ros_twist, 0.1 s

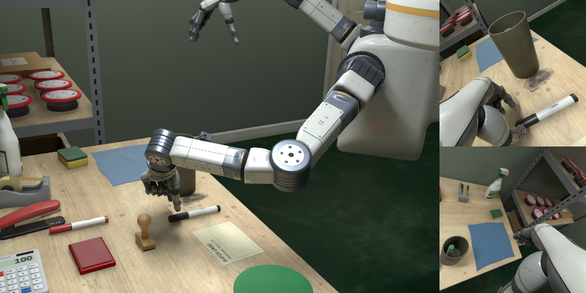R 438 63 399, 0 0 -100, 100 0 0, 96, tips 15 -12 123, 21 106 124, 4 106 125, -13 107 122, -28 104 102. L 449 319 52, -16 -15 -98, -69 72 1, 20, tips 15 -22 124, 16 -71 125, 6 -43 74, -10 -41 66, -21 -39 59. Camera 12 1280 624, 29 -88 -38, -95 -32 2

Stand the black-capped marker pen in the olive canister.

right_twist: {linear: {x: 0.000, y: 0.000, z: 0.000}, angular: {x: 0.00, y: 0.00, z: 0.00}}
right_gripper: {position: 0.096}
right_thumb: {thumb_x: 0.000, thumb_y: 0.000, thumb_z: 0.000}
right_index: {index_x: 0.000, index_y: 0.000, index_z: 0.000}
right_middle: {middle_x: 0.000, middle_y: 0.000, middle_z: 0.000}
right_ring: {ring_x: 0.000, ring_y: 0.000, ring_z: 0.000}
right_little: {little_x: 0.000, little_y: 0.000, little_z: 0.000}
left_twist: {linear: {x: -0.018, y: 0.036, z: -0.064}, angular: {x: 0.00, y: 0.00, z: 0.00}}
left_gripper: {position: 0.020}
left_thumb: {thumb_x: 0.000, thumb_y: 0.000, thumb_z: 0.000}
left_index: {index_x: 0.000, index_y: 0.000, index_z: 0.000}
left_middle: {middle_x: 0.000, middle_y: 0.000, middle_z: 0.000}
left_ring: {ring_x: 0.000, ring_y: 0.000, ring_z: 0.000}
left_little: {little_x: 0.000, little_y: 0.000, little_z: 0.000}
